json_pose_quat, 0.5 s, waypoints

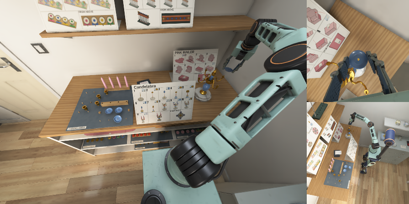R 560 -485 282, 26 -18 -95, -67 -74 -4, 54. Base. Head -7 53. Camera -6 127 716, 60 -7 -80, -11 -99 0
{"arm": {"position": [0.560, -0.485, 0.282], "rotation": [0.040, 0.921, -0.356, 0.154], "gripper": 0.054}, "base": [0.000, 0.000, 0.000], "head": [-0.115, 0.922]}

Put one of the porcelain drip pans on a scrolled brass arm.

{"arm": {"position": [0.561, -0.484, 0.243], "rotation": [0.038, 0.920, -0.357, 0.158], "gripper": 0.044}}
